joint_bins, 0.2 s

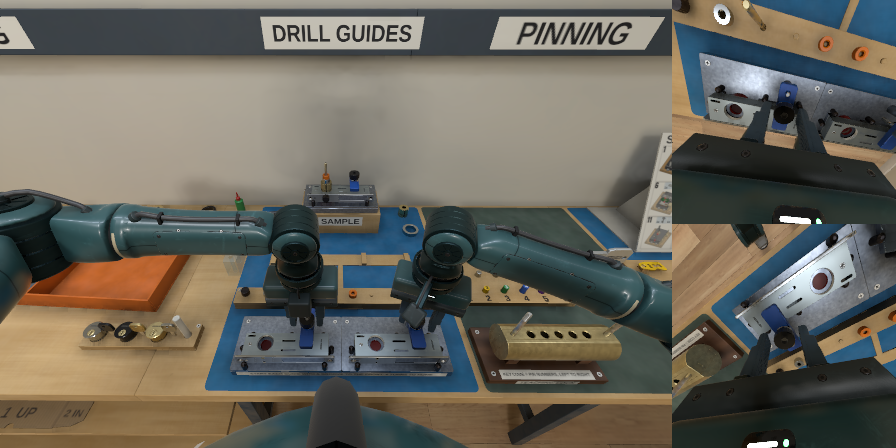R joints 57 42 -70 118 67 -98 90, 376 -147 85, 0 0 -100, 34 94 0, 40. L joints 80 26 -96 110 78 -84 -96, 378 53 86, 0 0 -100, -1 -100 0, 36. Torso joints 459. Base. Head 0 41. Camera 113 0 545, 75 0 -66, 0 -100 0

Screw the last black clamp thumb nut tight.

128 128 128 128 128 128 128 94 128 128 128 129 127 128 129 92 128 128 128 128 128 128
